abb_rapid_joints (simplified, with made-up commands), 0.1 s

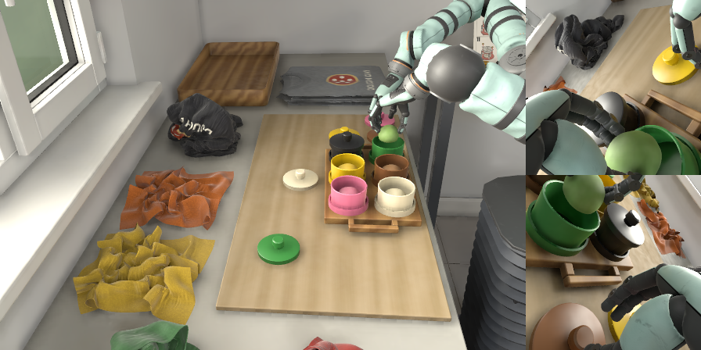R joints 79 114 -65 136 109 -44 20, 440 -285 76, 0 0 -100, 79 61 0, 33, tips 13 16 104, 20 62 106, 5 62 105. L joints 135 23 -89 104 103 -90 129, 446 -139 118, 0 0 -100, -98 22 0, 37, tips 12 -13 105, 19 -63 106, 5 -63 106. Torso joints 120. Base. Camera 603 987 690, 12 -84 -53, -99 -11 -5
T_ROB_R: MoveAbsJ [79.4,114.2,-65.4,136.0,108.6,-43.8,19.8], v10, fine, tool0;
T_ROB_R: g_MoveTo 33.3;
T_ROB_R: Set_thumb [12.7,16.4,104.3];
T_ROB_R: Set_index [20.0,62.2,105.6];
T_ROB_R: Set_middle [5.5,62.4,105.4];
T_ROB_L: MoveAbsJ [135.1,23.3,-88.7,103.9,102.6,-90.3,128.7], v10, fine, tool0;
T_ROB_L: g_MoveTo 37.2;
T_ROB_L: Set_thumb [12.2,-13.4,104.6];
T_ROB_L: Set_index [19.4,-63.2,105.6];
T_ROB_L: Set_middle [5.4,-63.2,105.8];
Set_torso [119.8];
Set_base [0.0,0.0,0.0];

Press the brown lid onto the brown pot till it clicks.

T_ROB_R: MoveAbsJ [76.9,112.8,-66.9,136.2,102.9,-40.7,21.1], v100, fine, tool0;
T_ROB_R: g_MoveTo 30.4;
T_ROB_R: Set_thumb [12.7,18.4,104.3];
T_ROB_R: Set_index [20.0,58.2,105.6];
T_ROB_R: Set_middle [5.5,59.4,105.4];
T_ROB_L: MoveAbsJ [133.9,22.4,-89.7,104.0,100.7,-89.6,129.7], v80, fine, tool0;
T_ROB_L: g_MoveTo 22.7;
T_ROB_L: Set_thumb [12.0,-21.3,103.6];
T_ROB_L: Set_index [19.1,-60.5,105.3];
T_ROB_L: Set_middle [5.4,-58.3,104.7];
Set_base [0.1,0.0,0.0];
